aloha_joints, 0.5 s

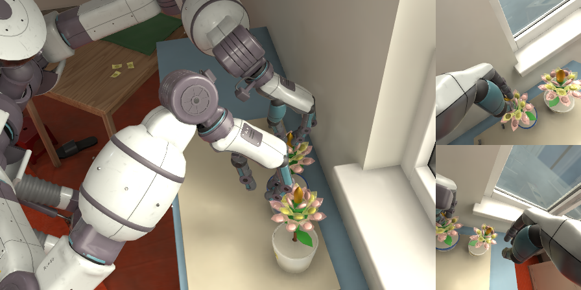R joints 130 58 -58 102 -112 102 -132, 764 -372 363, 0 0 -100, 97 -26 0, 19, tips 21 39 153, 30 77 155, 5 78 155. L joints 144 10 -89 80 74 -84 75, 839 -171 284, -3 -7 -100, -100 -5 4, 7, tips 22 -43 153, 30 -69 154, 6 -73 154. Torso joints 269. Camera 745 -969 1100, -6 69 -72, 100 2 -7
[2.515, 0.182, -1.546, 1.398, 1.289, -1.459, 1.304, 0.06, 0.022, -0.043, 0.153, 0.030, -0.069, 0.154, 0.006, -0.073, 0.154, 2.272, 1.020, -1.009, 1.773, -1.963, 1.785, -2.297, 0.16, 0.021, 0.039, 0.153, 0.030, 0.077, 0.155, 0.005, 0.078, 0.155, 0.269]

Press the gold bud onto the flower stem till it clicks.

[2.526, 0.180, -1.555, 1.392, 1.306, -1.456, 1.300, 0.00, 0.023, -0.061, 0.148, 0.029, -0.059, 0.151, 0.006, -0.066, 0.152, 2.273, 1.020, -1.009, 1.772, -1.963, 1.786, -2.298, 0.16, 0.022, 0.039, 0.153, 0.030, 0.077, 0.155, 0.005, 0.078, 0.155, 0.269]
